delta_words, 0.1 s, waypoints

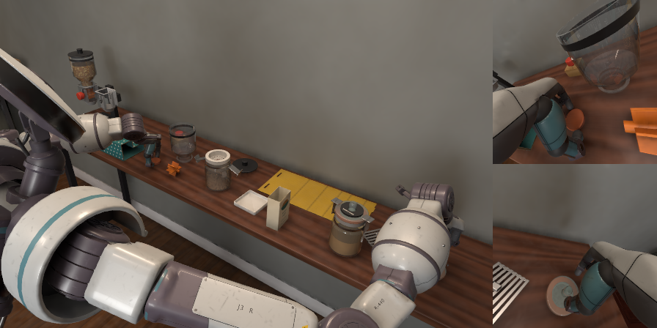R 563 751 750, -1 100 -1, 94 1 34, 35, tips 22 20 153, 22 96 154, 9 54 93. L -391 827 1338, 0 100 0, -9 0 -100, 34, tips 23 -21 139, 23 -96 141, 8 -55 93. Base. Camera 834, 1 53 85, 100 -2 0

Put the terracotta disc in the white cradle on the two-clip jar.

R right 0 tipaway 0 open 1t500500500m501500500 L down 3 cw 1 close 2t501498496i501502496m500500500 B499500500
